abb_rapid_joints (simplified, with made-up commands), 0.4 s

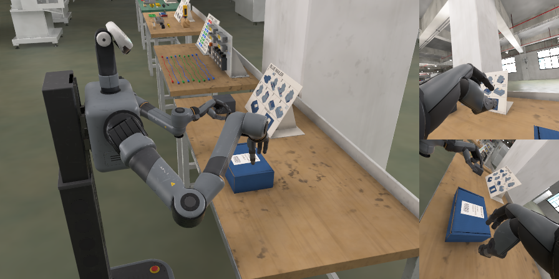R joints 26 56 -15 124 77 -74 -7, 530 -156 189, 5 8 -100, 53 84 9, 52, tips 17 13 124, 27 81 125, 6 81 125, -16 81 121. L joints 9 65 -45 130 -44 -71 129, 545 217 197, 84 -11 -53, -50 -53 -68, 9, tips 17 -28 124, 25 -64 125, 6 -44 75, -13 -40 67. Torso joints 623. Base. Camera 19 -1294 907, 25 85 -46, 96 -29 -1
T_ROB_R: MoveAbsJ [26.5,56.3,-15.3,124.1,77.5,-74.0,-7.5], v10, fine, tool0;
T_ROB_R: g_MoveTo 51.7;
T_ROB_R: Set_thumb [16.5,12.6,123.5];
T_ROB_R: Set_index [26.6,80.7,124.8];
T_ROB_R: Set_middle [5.6,81.0,124.9];
T_ROB_R: Set_ring [-15.7,81.2,120.7];
T_ROB_L: MoveAbsJ [8.7,65.4,-45.2,129.9,-43.5,-71.0,129.1], v10, fine, tool0;
T_ROB_L: g_MoveTo 9.5;
T_ROB_L: Set_thumb [16.6,-27.9,123.6];
T_ROB_L: Set_index [25.0,-64.1,125.3];
T_ROB_L: Set_middle [5.6,-43.7,74.8];
T_ROB_L: Set_ring [-13.1,-40.0,66.6];
Set_torso [623.0];
Set_base [0.0,0.0,0.0];

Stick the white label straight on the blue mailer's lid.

T_ROB_R: MoveAbsJ [25.4,57.5,-13.3,124.2,78.5,-74.4,-7.2], v40, fine, tool0;
T_ROB_R: g_MoveTo 52.0;
T_ROB_R: Set_thumb [16.4,12.7,123.5];
T_ROB_R: Set_index [26.9,80.9,124.8];
T_ROB_R: Set_middle [5.6,81.1,124.9];
T_ROB_R: Set_ring [-16.0,80.7,120.8];
T_ROB_L: MoveAbsJ [8.7,65.3,-45.2,130.0,-43.6,-71.1,128.9], v10, fine, tool0;
T_ROB_L: g_MoveTo 9.4;
T_ROB_L: Set_thumb [16.7,-28.0,123.6];
T_ROB_L: Set_index [24.8,-64.1,125.3];
T_ROB_L: Set_middle [5.6,-43.4,74.6];
T_ROB_L: Set_ring [-13.2,-40.0,66.7];
